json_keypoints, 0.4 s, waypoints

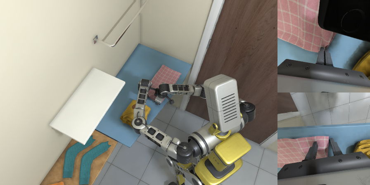R 484 62 15, 16 1 -99, -48 87 -7, 42. L 587 103 16, 18 -18 -97, -47 85 -24, 2. Base. Camera -145 624 1554, 43 -27 -86, -53 -85 0
{"right": {"points": [465.3, 61.0, 133.7, 499.4, 34.7, 17.5, 469.6, 88.9, 13.1]}, "left": {"points": [564.8, 124.5, 132.1, 581.6, 112.6, 13.4, 592.0, 94.0, 18.8]}, "base": [0.0, 0.0, 0.000]}

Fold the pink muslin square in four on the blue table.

{"right": {"points": [466.9, 58.4, 131.4, 498.8, 35.9, 14.4, 471.3, 85.8, 11.2]}, "left": {"points": [565.3, 125.4, 130.4, 582.1, 113.1, 11.8, 591.6, 96.1, 16.6]}, "base": [-0.1, 0.0, 0.000]}
